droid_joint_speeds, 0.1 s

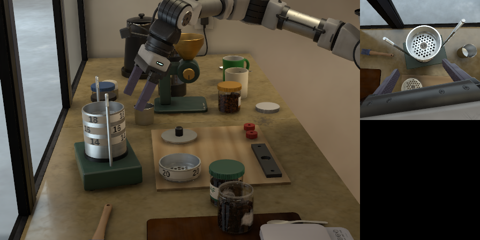R joints 22 106 -86 87 86 -74 -137, 848 258 196, 44 18 -88, 41 -91 2, 110. Torso joints 673. Base. Camera 575 1525 620, 12 -93 -35, -99 -12 -2

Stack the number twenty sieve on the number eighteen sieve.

[0.26, -0.11, -0.03, 0.87, -0.32, 0.11, 0.51, 0.00, 0.001, 0.000, 0.000, 0.00]
